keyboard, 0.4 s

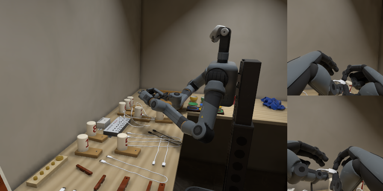R 30 426 1528, -88 46 -7, -41 -69 59, 0, tips 17 34 107, 25 56 109, 6 45 64, -14 43 56. L 26 408 1490, 0 36 93, 80 56 -22, 34, tips 17 -22 123, 26 -72 124, 6 -72 125, -13 -40 67. Base. Camera 607, 1 26 97, 100 -3 0

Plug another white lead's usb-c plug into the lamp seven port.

L> d2 f1 w3 q3 l7 x13 thumb 1 -13 -2 index 0 5 -1 middle 0 6 -2 ring 0 0 -1
